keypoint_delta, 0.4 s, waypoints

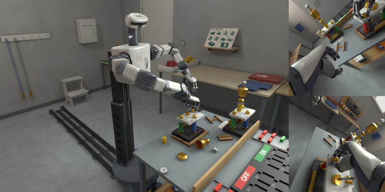R 323 609 1183, 10 99 5, 90 -11 41, 16, tips 15 31 124, 24 61 125, 5 63 124, -10 40 62, -21 40 56. L 371 572 1473, 0 100 0, -68 0 73, 35, tips 15 -22 124, 24 -72 125, 6 -72 126, -10 -40 66, -21 -39 60. Base. Camera 775, -1 38 92, 100 3 0

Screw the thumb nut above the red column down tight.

R499499508516499500492502466t503528488i496485495m500488495r500501497l500500497 L500500500497500503503500496t500501500i500500500m500500500r500500500l500500500 B500500500
